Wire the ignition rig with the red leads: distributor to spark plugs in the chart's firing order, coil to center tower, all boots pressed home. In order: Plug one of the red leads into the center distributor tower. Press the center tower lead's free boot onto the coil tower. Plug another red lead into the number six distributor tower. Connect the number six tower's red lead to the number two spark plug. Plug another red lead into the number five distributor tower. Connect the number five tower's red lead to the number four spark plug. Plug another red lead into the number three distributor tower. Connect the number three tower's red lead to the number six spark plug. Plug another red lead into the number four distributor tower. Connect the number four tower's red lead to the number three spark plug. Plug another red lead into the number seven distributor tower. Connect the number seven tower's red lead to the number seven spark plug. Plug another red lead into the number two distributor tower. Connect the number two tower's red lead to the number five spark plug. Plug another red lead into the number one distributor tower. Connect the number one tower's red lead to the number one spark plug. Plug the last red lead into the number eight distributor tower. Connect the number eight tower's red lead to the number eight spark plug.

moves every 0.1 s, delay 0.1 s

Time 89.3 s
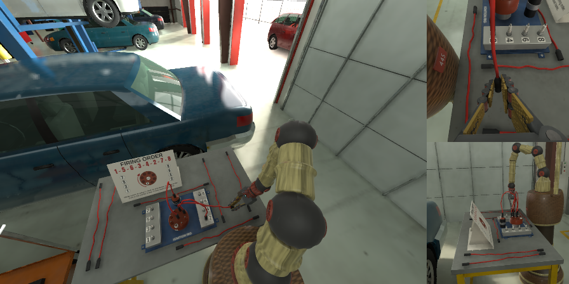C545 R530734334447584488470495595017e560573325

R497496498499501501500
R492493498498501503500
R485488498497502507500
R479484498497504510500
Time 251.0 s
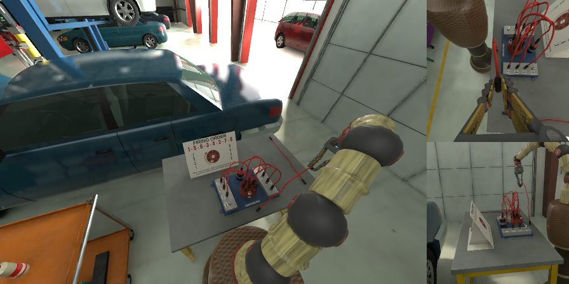C545 R636661360456588482462500592017e592562306

R445474489498499504500
R445474489498499504500
R446474490498499504500
R446475489498499504500
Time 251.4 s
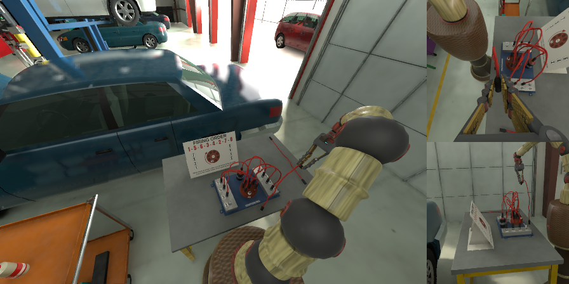C545 R614651357453586480460500592017e579552301

R446475489498500504500
R445475489498500505500
R445474489498500505500
R445474489498499504500
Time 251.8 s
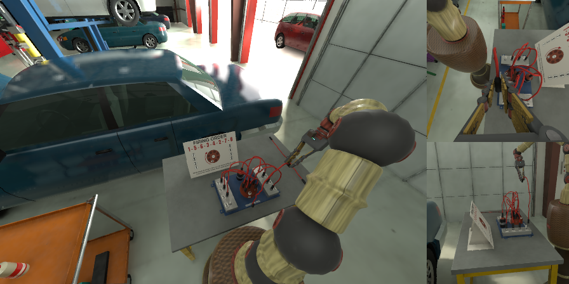C545 R593642353449583478460500591017e567543294

R446474489498499504500
R446474489498499504500
R446475489498500505500
R446476489498500504500
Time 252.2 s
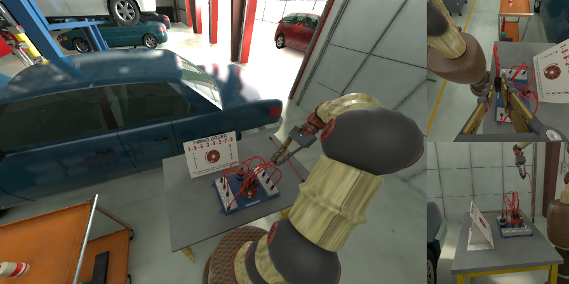C545 R572632350446580475458500591017e556538286

R449480488498500505500
R452485488498501505500
R456492487498503505500
R461499487498504505500
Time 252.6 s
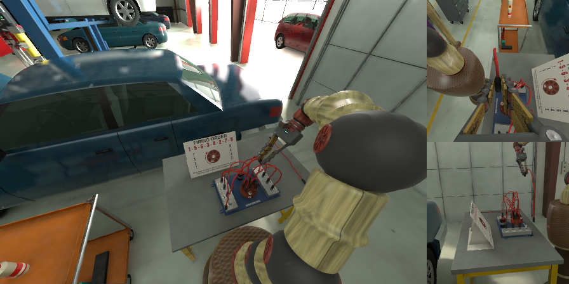C545 R552625347442577473458500591017e548534278

R466506486498505506500
R470513485497506506500
R474521484497508506500
R478528484498509507500
